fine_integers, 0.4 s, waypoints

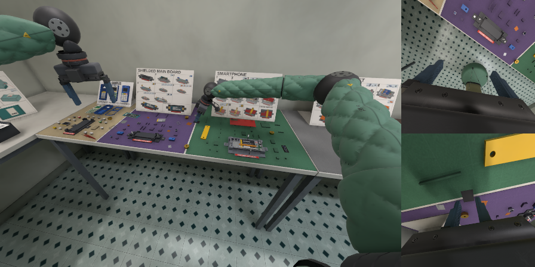R 886 -120 28, 14 38 -91, -94 35 0, 33. L 669 285 278, 0 0 -100, 0 -100 0, 110. Base. Camera 148 -14 486, 78 -14 -62, -17 -98 0
88629,-12021,2781,-15873,22791,3413,3300,66929,28531,27843,-31410,-11,34,11000,0,0,0

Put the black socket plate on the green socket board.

88714,-11211,1639,-15875,22791,3407,3300,66971,28569,27804,-31414,-10,42,11000,2,3,3
